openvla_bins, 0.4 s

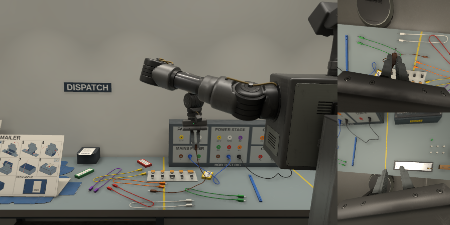R 925 30 1181, -19 80 57, 96 2 29, 30. L 126 152 1205, 5 100 7, -99 5 13, 11. Base. Camera 683, 2 -98 -22

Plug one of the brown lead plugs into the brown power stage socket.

128 128 128 128 128 128 69 151 90 121 121 72 113 0 128 128 128
